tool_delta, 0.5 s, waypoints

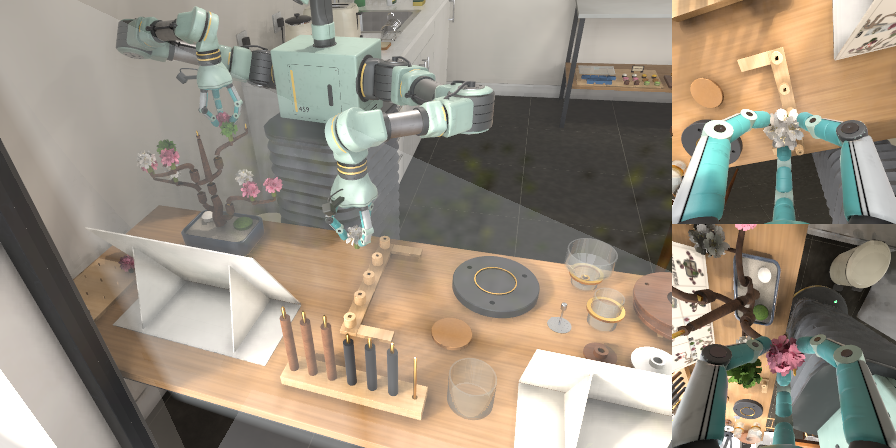R -348 496 1257, 1 100 -4, 64 2 77, 34, tips 0 -25 146, 21 12 146, -22 12 146. L -6 619 853, -1 100 0, -100 -1 6, 34, tips 0 25 146, 23 -12 146, -21 -12 146. Base. Camera 1577, -5 57 82, 100 8 0

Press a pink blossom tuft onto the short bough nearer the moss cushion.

R501502509500500500485t500516493i481487490m519486489 L500500500500500500485t501487495i485512493m510505496 B500500500
